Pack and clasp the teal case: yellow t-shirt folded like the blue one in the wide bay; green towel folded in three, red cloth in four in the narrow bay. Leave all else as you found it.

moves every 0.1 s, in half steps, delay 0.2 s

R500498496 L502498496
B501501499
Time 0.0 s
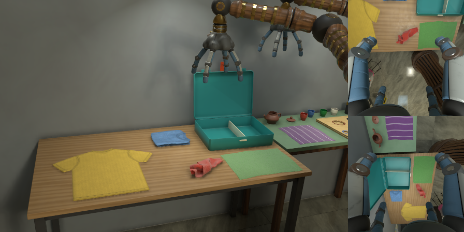C521 R643583708500600500450500414196t500390679i609500679m500609679r391500679e738532669 L546593610500600500551500586195t500610679i610500679m500390679r390500679e644537575

B503505496
B507511493
B510517489
B513522485
B516527482
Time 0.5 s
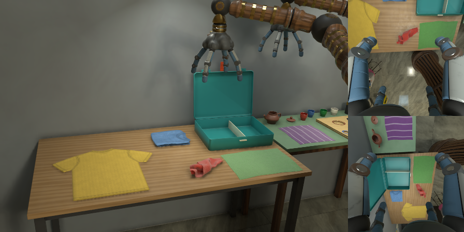C521 R643583707500600500448500415196t500390679i609500679m500609679r391500679e737532666 L545592611500600500552500585195t500610679i610500679m500390679r390500679e641537573

B520531479
B523535475
R502498498 B525539472
B528543470
B530547467
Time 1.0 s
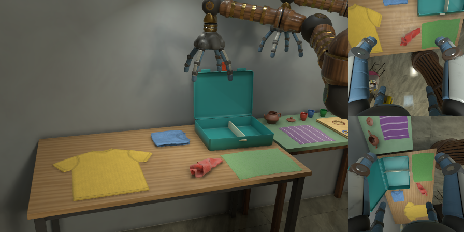C521 R641583700500600500440500420196t500390679i609500679m500609679r391500679e731532652 L535593613500600500560500580195t500610679i610500679m500390679r390500679e627537568

B532550465
B534553463
B536555462
B537557460
B538558459
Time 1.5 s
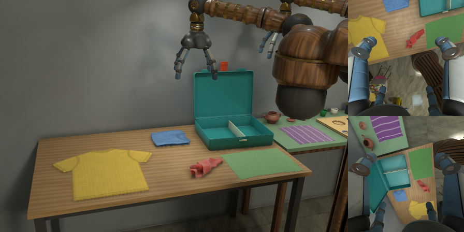C521 R637583689500600500429500430196t500390679i609500679m500609679r391500679e720532630 L518592619500600500571500570195t500610679i610500679m500390679r390500679e605537561

B539559458
B540559458
B540560457
B539560458
B538559459
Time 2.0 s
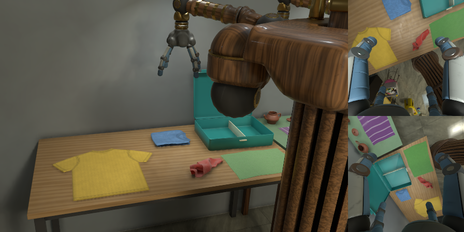C521 R631583680500600500419500441196t500390679i609500679m500609679r391500679e703532607 L504592628500600500581500559195t500610679i610500679m500390679r390500679e579538557

B537557460
B537555460
B535554462
B533551464
B531548466
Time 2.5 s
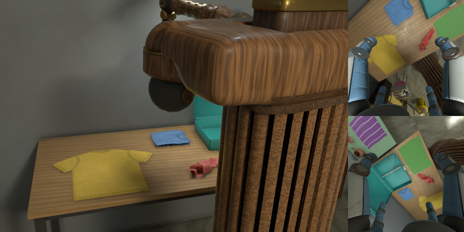C521 R624583671500600500411500454196t500390679i609500679m500609679r391500679e684532587 L490592640500600500589500546195t500610679i610500679m500390679r390500679e554538558

B529545468
B526541471
B524537474
B521533477
B518528480
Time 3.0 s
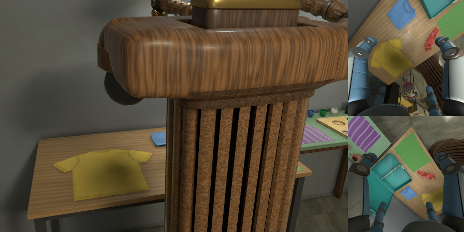C521 R617583665500600500406500465196t500390679i609500679m500609679r391500679e668532575 L481592649500600500594500535195t500610679i610500679m500390679r390500679e534538561

B514523484
B511519488
B508514491
L498498496 B505508494
hold
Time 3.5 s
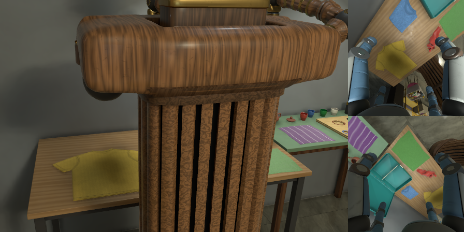C521 R614583662500600500404500471196t500390679i609500679m500609679r391500679e659532569 L476593655500600500596500529195t500610679i610500679m500390679r390500679e525537563

hold
hold
hold
hold
hold
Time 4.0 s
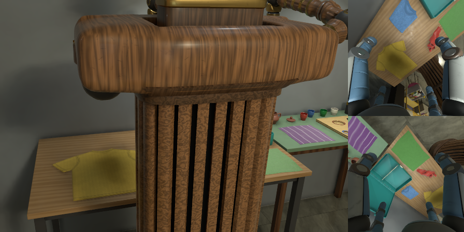C521 R615583662500600500404500471196t500390679i609500679m500609679r391500679e658532569 L477593655500600500596500529195t500610679i610500679m500390679r390500679e524538563

Li503500499r497500499
R500498496 L500498496i513500495r487500495
Li523500489r477500489
Li529500483r471500483
Li523500484r477500484
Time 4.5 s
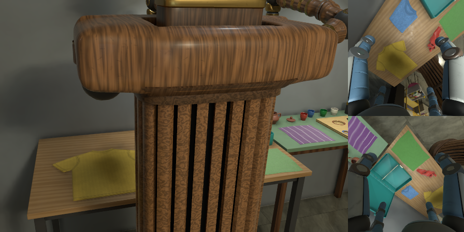C521 R614583662500600500404500471196t500390679i609500679m500609679r391500679e658532569 L477593655500600500596500529195t500610679i622500674m500390679r378500674e524538563

Li513500490r487500490
Li506500495r494500495
Li505500496r495500496
Li503500497r497500497
Ri503500499r497500499
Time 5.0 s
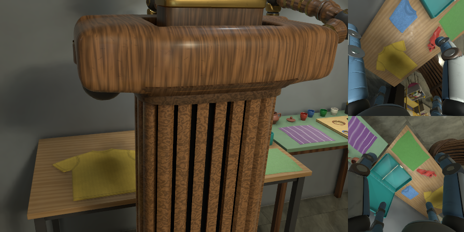C521 R614583662500600500404500471196t500390679i609500679m500609679r391500679e658532569 L477593655500600500596500529195t500610679i645500659m500390679r355500659e524538563

Ri513500494r487500494
Ri523500489r477500489
Ri526500486r474500486
Ri521500486r478500486
Ri515500489r485500489
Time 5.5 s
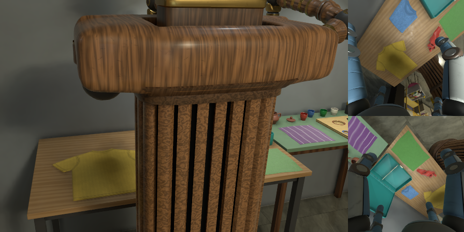C521 R614583662500600500404500471196t500390679i631500669m500609679r369500669e658532569 L477593655500600500596500529195t500610679i646500657m500390679r354500657e524538563

hold
Rr496500496
Rr498500498
Ri501500499r497500497
L496498496
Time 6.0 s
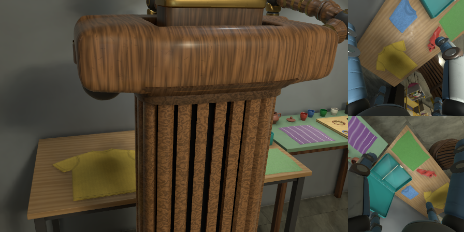C521 R614583662500600500404500471196t500390679i645500658m500609679r357500660e658532569 L477593655500600500596500529195t500610679i646500657m500390679r354500657e524538563

Rr496500496 L494498496500498502500
L492500498
L490500498500498502500
Rr497500497 L486500496502496504500
L482500496502494506500e500518508
L480500495500494506500e498522510
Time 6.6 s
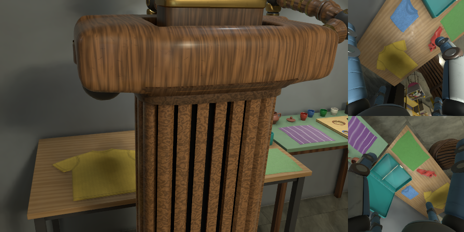C521 R614583662500600500404500471196t500390679i646500657m500609679r357500660e658532569 L475593655498600500595502531195t500610679i646500657m500390679r354500657e524538564

Rr497500497 L478500497500494506500e496522512
L476500497502494508500e498522510
L474500497502492510500e500522508
Rr497500497 L472500495502492510500e498526512
L470498495502492510500e498526510
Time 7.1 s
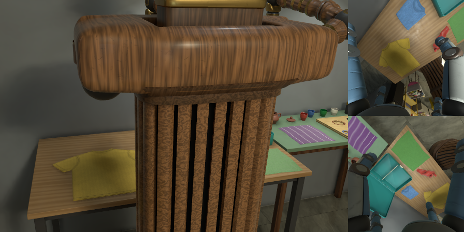C521 R614583662500600500404500471196t500390679i646500657m500609679r359500662e658532569 L469593655491600500593508537195t500610679i646500657m500390679r354500657e525544565

Rr497500497 L468500495502490512500e498530510
Rr497500497 L466498495502490512500e496530512
Rr497500497 L466498495502488512500e496532512
Rr494500494 L464496493504488514500e498534510
L464494493504488516500e496536512
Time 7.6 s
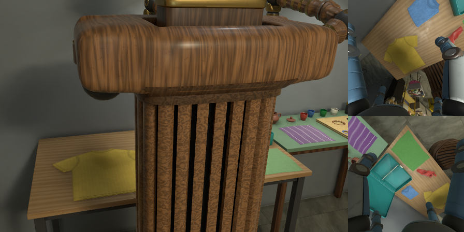C521 R614583662500600500404500471196t500390679i646500657m500609679r361500663e658532569 L461593655481598500588517545195t500610679i646500657m500390679r354500657e525551567

L464494493504488516500e498538508
L462492493504488516500e494538512
L462492491504488518500e494540512
L462490491503486520500e494544510
L464488489505486520500e496546506
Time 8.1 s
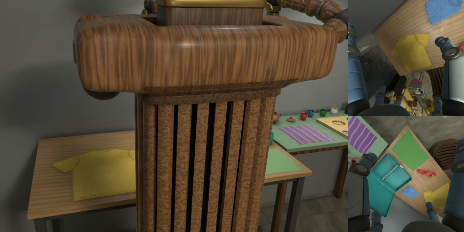C521 R614583662500600500404500471196t500390679i646500657m500609679r360500663e658532569 L450592654466594500578528556195t500610679i646500657m500390679r354500657e524561569

L464488489505486520500e494546508
L466486489507486520500e492550508
L466482489507486520500e490548508
L470484487507486522500e490552506
L472482487507488524500e490554504
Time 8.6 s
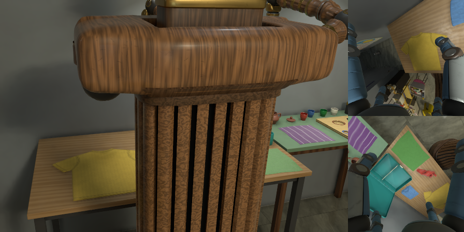C521 R614583662500600500404500471196t500390679i646500657m500609679r360500663e658532569 L440588651449586499563538568195t500610679i646500657m500390679r354500657e523573570

L476482485507488524500e488556504
L478480485509488524500e486556504
L480478485511488524500e484556504
L484478486511488526500e484556502
L488480486511488526500e482558500
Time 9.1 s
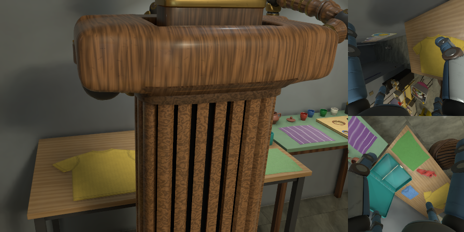C521 R614583662500600500404500471196t500390679i646500657m500609679r360500663e658532569 L433583648431573498545544578195t500610679i646500657m500390679r354500657e520588571

L494480486511490526500e480560497
L498480486511492526500e480560495
L500480484513492526500e478560493
L502480482513492526500e476558493
L506482482513494526500e474560491
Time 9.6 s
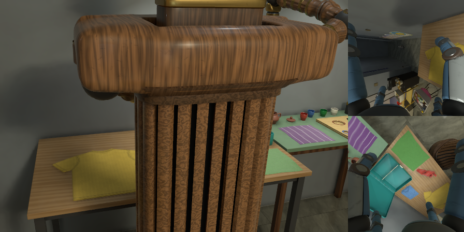C521 R614583662500600500404500471196t500390679i646500657m500609679r360500663e658532569 L432576645416554498526544586195t500610679i646500657m500390679r354500657e516605569

L511484480515494526500e470562491
L513484478517494526500e466562491
L515486476517494526500e464560491
L519490474515496524500e460560489
L521494473515498524500e458558487
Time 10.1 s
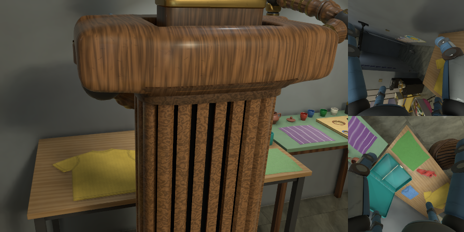C521 R614583662500600500404500471196t500390679i646500657m500609679r360500663e658532569 L434571641405531499511535593195t500610679i646500657m500390679r354500657e508622565

L525498475517500524500e456558485
L527498479517502526500e452558485
L524496491515506530500e446554489
L522490511511510536500e438550492
L519484529507512540500e434542498
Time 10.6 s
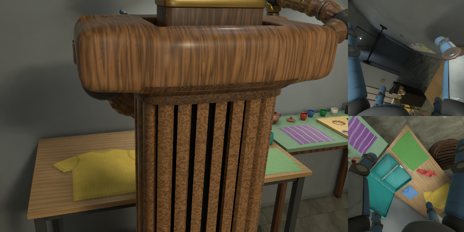C521 R614583662500600500404500471196t500390679i646500657m500609679r360500663e658532569 L442569636400506503505521598195t500610679i646500657m500390679r354500657e495639560

L521484541501514542500e436536498
L523490545499516542500e436534496
L525492539501516540500e438532494
L519488529505514538500e440526496
L512478516513510538500e442518500
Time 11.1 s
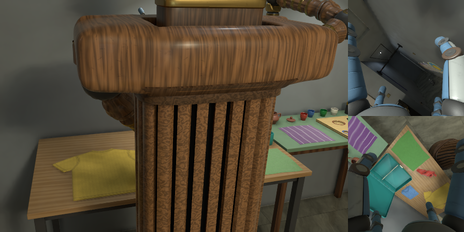C521 R614583662500600500404500471196t500390679i646500657m500609679r360500663e658532569 L449565646406469516510520597195t500610679i646500657m500390679r354500657e477650559

L502466506519506537500e444512504
L498458498523504537500e446506509
L498456492527504537500e446504511
L502458490527506539500e446502511
L508464492523508539500e446502507
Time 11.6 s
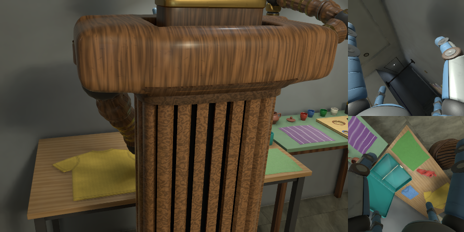C521 R614583662500600500404500471196t500390679i646500657m500609679r360500663e658532569 L452556649424436514512508599195t500610679i646500657m500390679r354500657e462654560

L512470494519508539500e446500505
L514478496517508540500e446500505
L516486500513510540500e446502503
L520494503509510540500e446502499
L522500505507510540500
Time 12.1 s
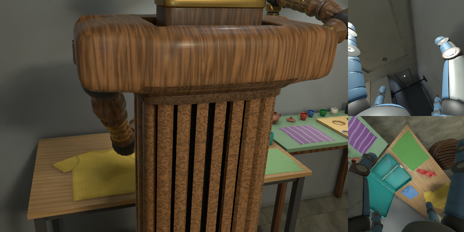C521 R614583662500600500404500471196t500390679i646500657m500609679r360500663e658532569 L457547649453412505520495598195t500610679i646500657m500390679r354500657e447655560

L522506505507512540500
L524506503505512540500
L528502495507512540500
L532498485511512540500
L539494473513510542500
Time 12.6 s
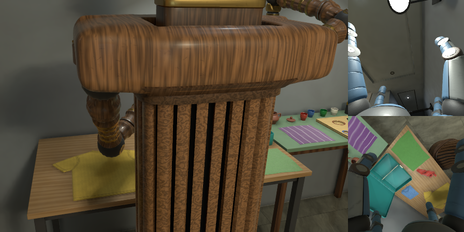C521 R614583662500600500404500471196t500390679i646500657m500609679r360500663e658532569 L465548650489401504532500595195t500610679i646500657m500390679r354500657e433655558

L549492463517510546500
L563498456519512553500
L575510452520512557500
L581522452522510559500
L583534454522510559500
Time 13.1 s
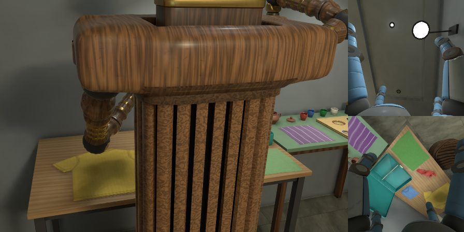C521 R614583662500600500404500471196t500390679i646500657m500609679r360500663e658532569 L482549642532406490542505590195t500610679i646500657m500390679r354500657e417650559

L579550458520508559500e445450527
L571564462518508561500e449452523
L561576468516506560500e449448521
L547588473514504560500e447446519
L533598477514504560500e450446517
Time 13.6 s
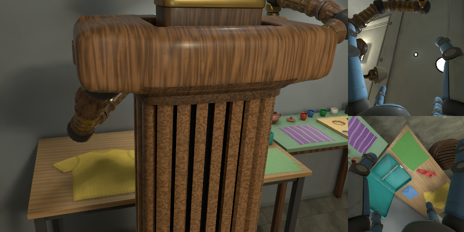C521 R614583662500600500404500471196t500390679i646500657m500609679r360500663e658532569 L505565632574438473545515588195t500610679i646500657m500390679r354500657e403638564

L520604485512502558500e452444517
L510608490512502558500e456442515
L500610492512502558500e462442517
L494606494514502556500e467442519
L490598496517502552500e475440523
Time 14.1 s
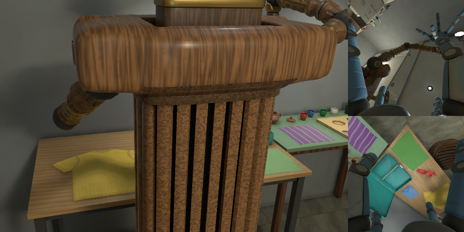C521 R614583662500600500404500471196t500390679i646500657m500609679r360500663e658532569 L513596628594487467535529589195t500610679i646500657m500390679r354500657e390626566

L488588498519504551500e483440526
L484576500519506547500e491440528
L482566502519508543500e497442530
L480560503521508541500e501444530
L476554507521508539500e503446528
